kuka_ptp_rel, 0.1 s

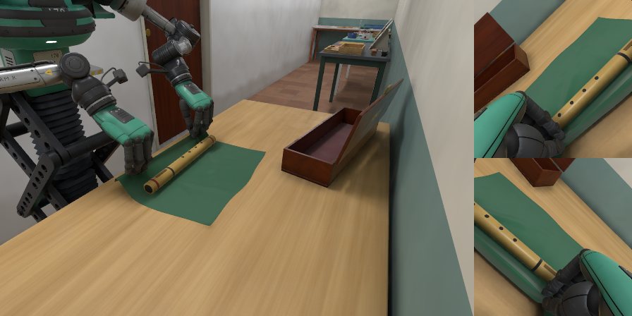R joints 40 47 -63 122 20 -73 59, 436 -99 822, 0 -1 -100, 99 16 0, 0, tips 15 40 125, 22 51 126, 4 48 126, -12 47 122, -27 49 109. L joints 42 50 -64 123 22 -72 62, 434 110 821, -1 -1 -100, -99 13 1, 0, tips 15 -38 126, 22 -49 125, 4 -47 126, -12 -47 122, -27 -49 109. Torso joints 268. Base. Camera 864 -473 1134, -40 78 -48, 88 47 2

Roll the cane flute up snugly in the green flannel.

R: PTP_REL {A1 0.84, A2 -0.61, A3 0.49, A4 -0.96, A5 0.98, A6 -0.17, A7 -0.85}
L: PTP_REL {A1 0.84, A2 -0.56, A3 0.48, A4 -0.97, A5 1.05, A6 -0.12, A7 -0.89}
